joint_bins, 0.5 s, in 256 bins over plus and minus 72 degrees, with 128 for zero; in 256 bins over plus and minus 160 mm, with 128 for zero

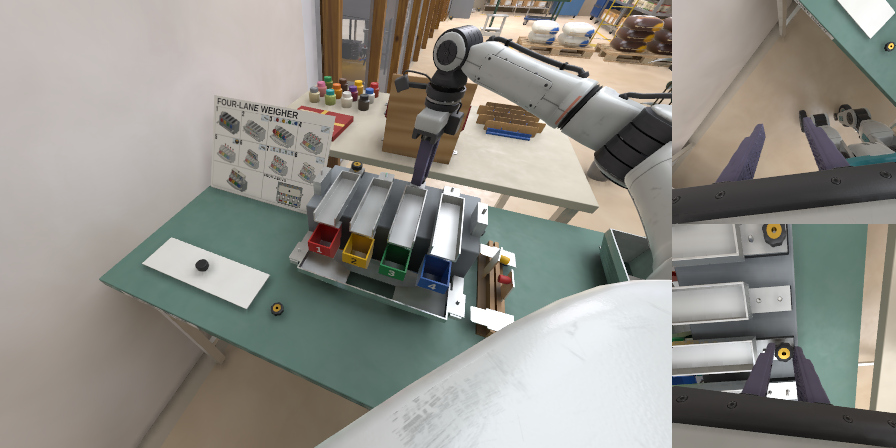R joints 82 62 -71 77 84 -100 -14, 505 -452 989, 0 1 -100, 47 -88 -1, 29. L joints 129 78 -103 125 111 -105 49, 320 335 1091, 0 0 -100, 1 -100 0, 61. Torso joints 389. Base. Head -27 46. Camera 141 -36 1359, 61 -32 -72, -46 -89 0

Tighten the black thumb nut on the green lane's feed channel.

124 128 133 129 125 127 226 46 128 128 128 128 127 128 128 121 130 128 128 128 128 128
